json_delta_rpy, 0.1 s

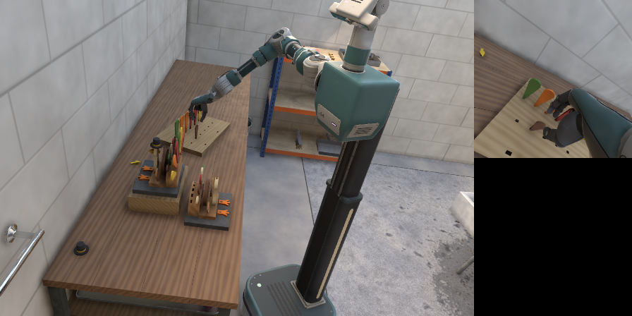R 358 -610 140, 3 -2 -100, 74 -68 3, 26, tips 15 26 125, 24 67 126, 6 67 126, -10 40 66, -22 39 60. Base. Camera 859 897 960, -37 -75 -54, -92 36 13

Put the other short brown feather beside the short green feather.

{"arm": {"position": {"x": 0.2, "y": -0.3, "z": -1.2}}}
